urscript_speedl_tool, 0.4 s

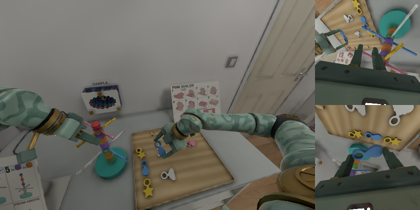R 15 449 310, -54 84 5, 47 35 -81, 75. L -222 318 246, 43 87 24, -85 30 42, 25. Base. Head -27 34. Camera 616, 0 57 82, 100 0 0

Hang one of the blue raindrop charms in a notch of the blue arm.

speedl(in_tool([-0.174, -0.162, -0.069, 0.47, -0.37, -0.40]), a=5) # right
rq_move(104) # right
speedl(in_tool([-0.180, -0.059, -0.050, 0.31, 0.33, -0.25]), a=5) # left
rq_move(198) # left
set_base([0.000, 0.000, 0.000])
set_head([0.00, 0.00])
